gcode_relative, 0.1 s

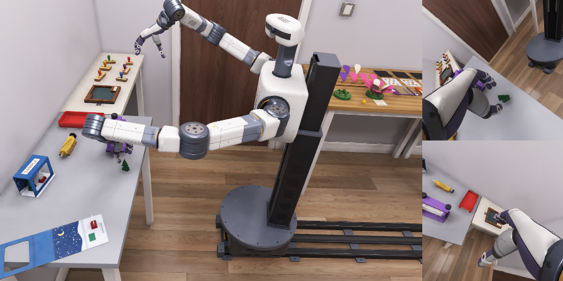R 623 -47 332, 0 0 -100, 100 0 0, 96, tips 15 -12 123, 21 106 124, 4 106 125, -13 107 122, -28 104 102. L 619 352 78, 0 0 -100, 21 98 0, 46, tips 15 -16 124, 24 -77 126, 7 -77 125, -10 -40 66, -21 -39 59. Base. Camera 213 1198 860, 7 -79 -61, -99 -14 7

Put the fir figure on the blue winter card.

T2 G91 G1 X-0.1 Y-0.2 Z-5.1 A0.0 B0.0 C0.0 S39.1
T2 M100 (thumb) 0.0 -4.9 0.0
T2 M100 (index) 0.2 5.5 0.7
T2 M100 (middle) -1.0 5.1 0.0
